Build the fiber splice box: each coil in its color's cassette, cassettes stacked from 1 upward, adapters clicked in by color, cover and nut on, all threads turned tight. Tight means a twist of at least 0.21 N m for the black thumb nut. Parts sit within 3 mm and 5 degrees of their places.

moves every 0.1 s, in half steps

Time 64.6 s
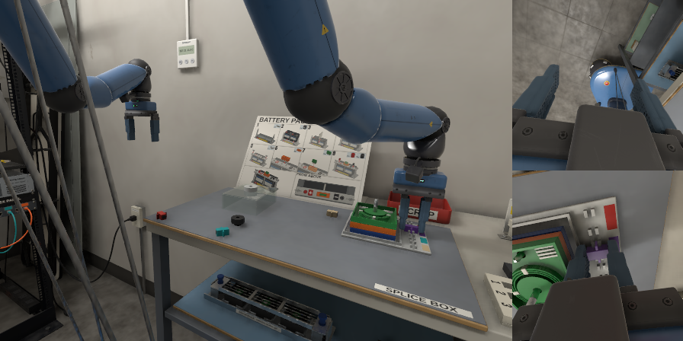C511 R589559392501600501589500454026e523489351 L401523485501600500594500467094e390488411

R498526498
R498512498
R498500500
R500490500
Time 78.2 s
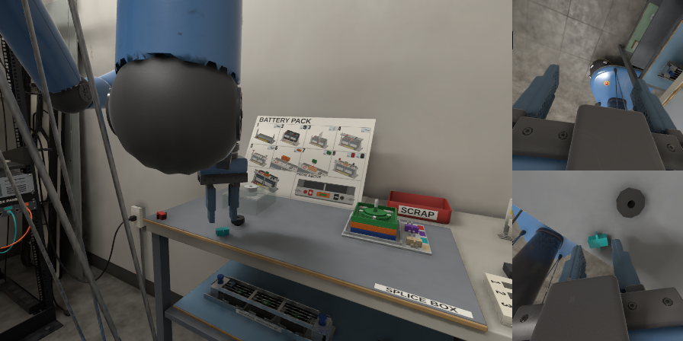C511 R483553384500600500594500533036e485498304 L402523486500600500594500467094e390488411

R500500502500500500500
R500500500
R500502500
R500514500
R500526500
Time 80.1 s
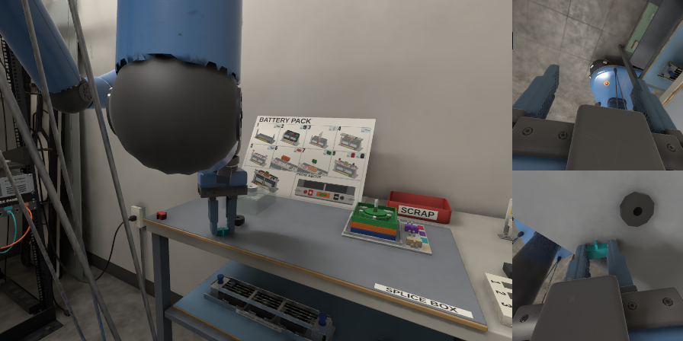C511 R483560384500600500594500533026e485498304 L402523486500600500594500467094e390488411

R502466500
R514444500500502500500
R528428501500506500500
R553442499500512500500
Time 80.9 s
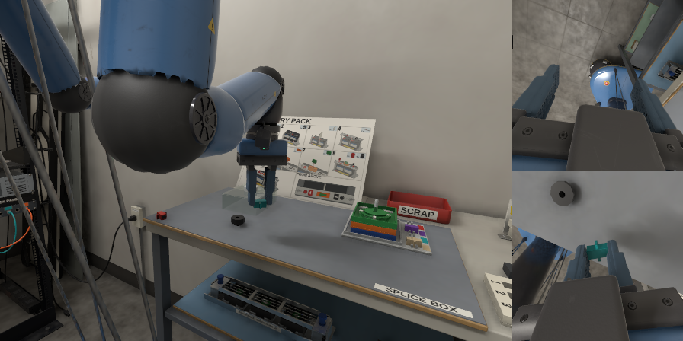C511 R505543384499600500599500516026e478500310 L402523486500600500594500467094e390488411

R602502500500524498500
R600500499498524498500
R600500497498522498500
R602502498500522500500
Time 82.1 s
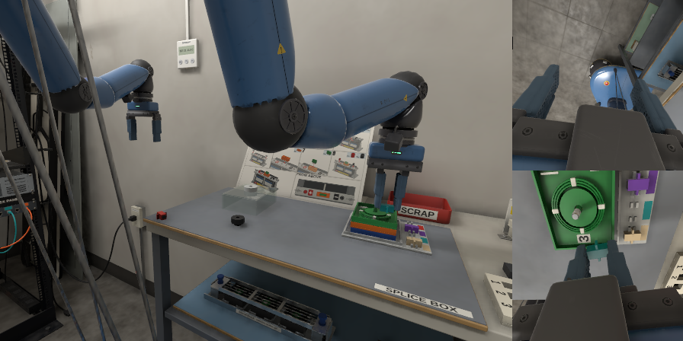C511 R572544383499600500593501464026e506498341 L402523486500600500594500467094e390488411

R579518500498518498500
R553536499498512498500
R529548499500506498500
R510542500
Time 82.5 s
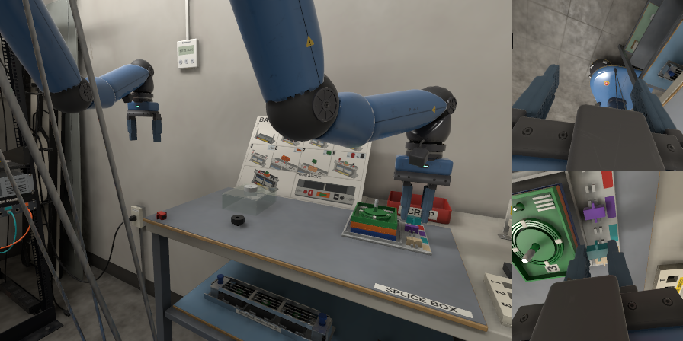C511 R585551383500600500589500455026e515494344 L402523486500600500594500467094e390488411

R502524500
R498512500
R498504500500502500500
hold
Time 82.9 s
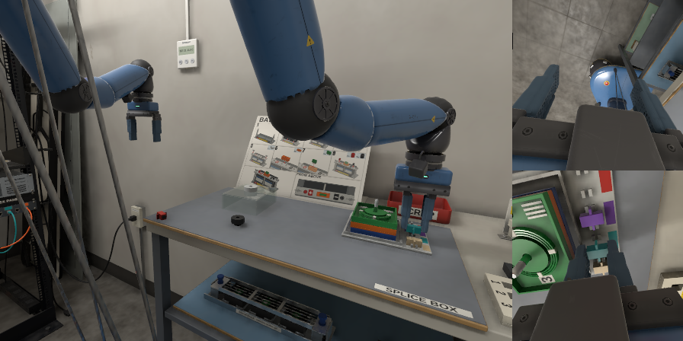C511 R585555383500600500589500455026e515494344 L402523486500600500594500467094e390488411

hold
R500506500
R500512500500498500500
R500514500
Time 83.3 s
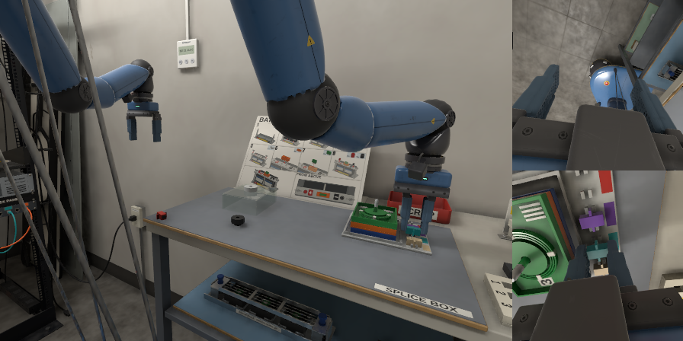C511 R585556383500600500589500455026e515494345 L402523486500600500594500467094e390488411

R500516500
R500524500
R500528500
R500538500
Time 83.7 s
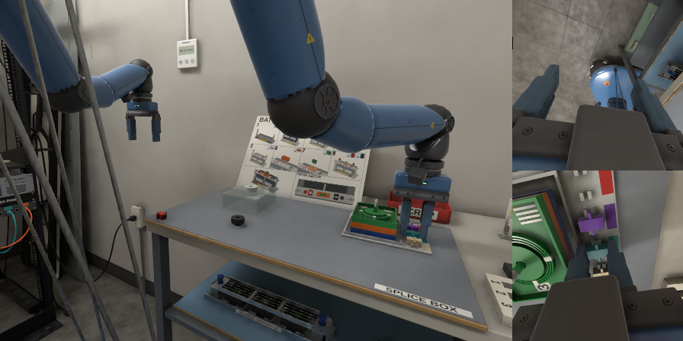C511 R585558383501600500589499455026e516494345 L401523486500600500594500466094e390488411

R500544500
R498544500
R498540500
R498530500
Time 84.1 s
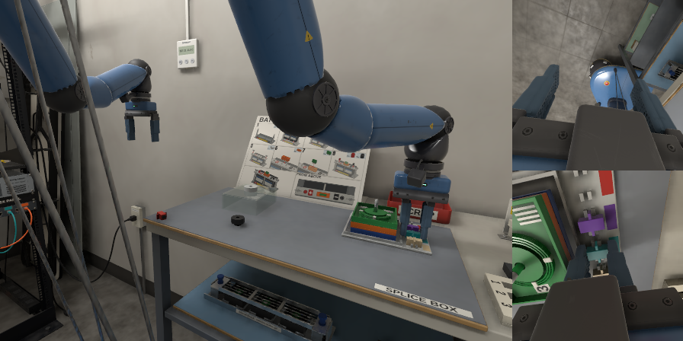C511 R585559383501600500589499455026e516493345 L401523485501600500594500467094e390488411

R498516500
R498504500
R498492500
R500490500
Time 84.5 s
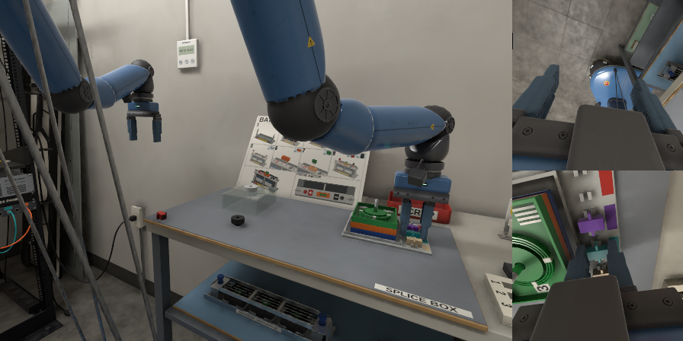C511 R585559383500600500589500455026e515494344 L402523486500600500594500467094e390488411

hold
R498492500
hold
hold
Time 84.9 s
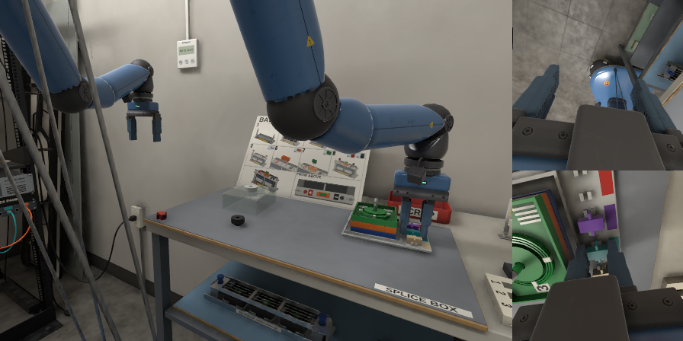C511 R585558383501600499589499455026e515494345 L402523486500600500594500467094e390488411

R500500500
R500504500502500502510
R498502500502500500504
R498498500500500500500
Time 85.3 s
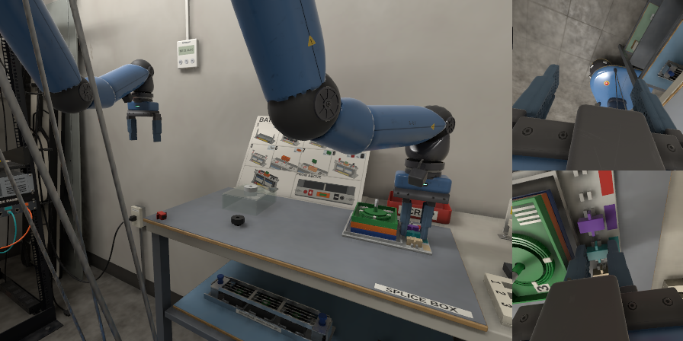C511 R585559383501600500589500455026e515494344 L402523486500600500594500467094e390488411

hold
hold
hold
hold
hold
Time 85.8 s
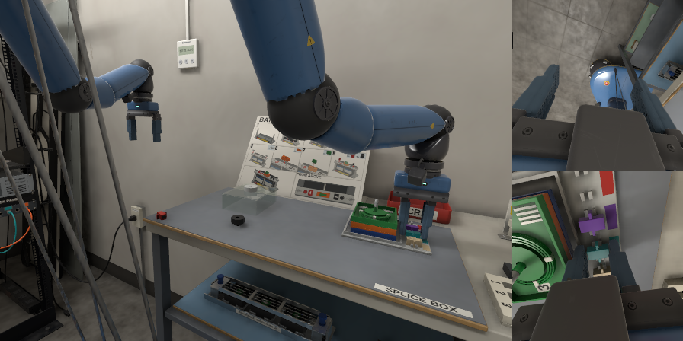C511 R585558383500600500589500455030e515494345 L402523486500600500594500467094e390488411

R500484500
R500466500
R500458498
R496460499
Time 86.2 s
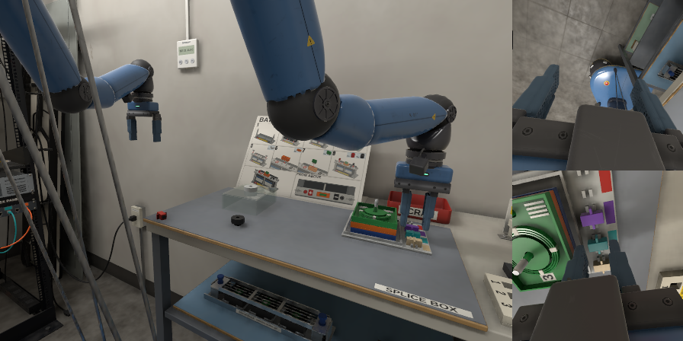C511 R585552383500600500589500455030e515494344 L402523486500600500594500467094e390488411

R479470502500502500500
R458482507500504500500
R431490510500506500500
R408492514500508500500
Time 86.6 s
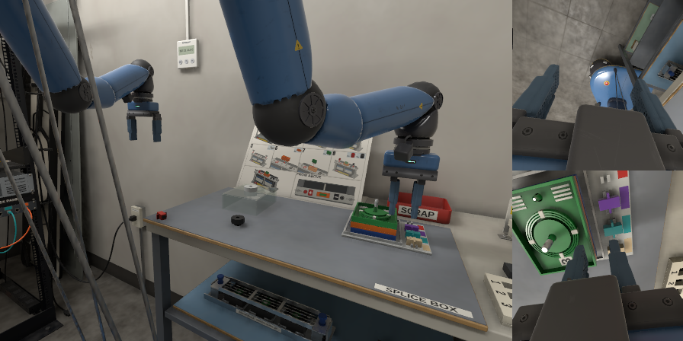C511 R576548385501600500588499453030e508497342 L402523486500600500594500467094e390488411

R396494514500508502500
R394496514500508502500
R396498516500508500500
R396500516500508500506
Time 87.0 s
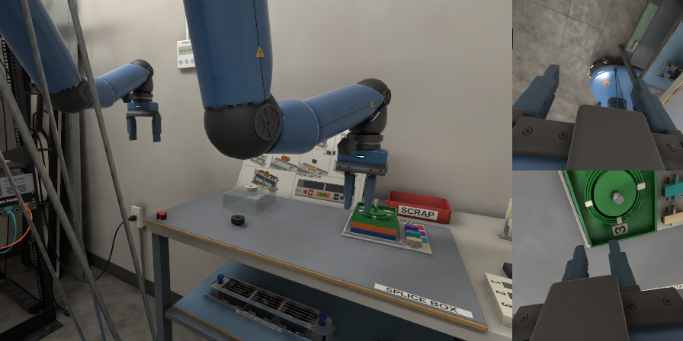C511 R553546388501600500585499447030e494500336 L402523486500600500594500467094e390488411

R396500516500508502500
R396500516502508502500
R396500516502508502500
R396500516500508502500
